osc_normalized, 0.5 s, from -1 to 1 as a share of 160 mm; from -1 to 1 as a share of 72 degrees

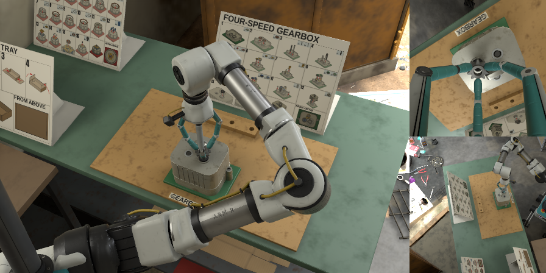R 373 -433 171, 0 -1 -100, 98 -22 0, 26, tips 0 -18 200, 17 11 200, -18 11 200. Base. Camera -398 -289 1157, 63 -13 -77, -28 -96 -7

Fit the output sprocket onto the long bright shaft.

[-0.003, 0.006, -0.096, 0.000, 0.000, 0.000, 0.87, 0.000, 0.000, 0.000, 0.000, 0.000, 0.000, 0.000, 0.000, 0.000, 0.000, 0.000, 0.000]
